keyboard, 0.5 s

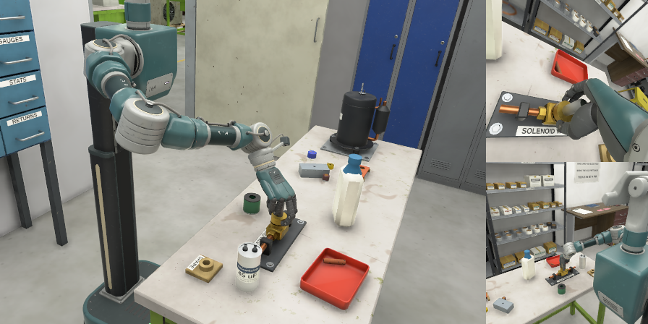R 138 604 907, 0 100 2, 65 1 -76, 36, tips 15 22 124, 24 73 125, 6 73 125, -10 43 56, -22 42 51. Base. Camera 1525, 3 44 90, 100 -7 0

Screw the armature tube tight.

> s1 k1 e53 x15
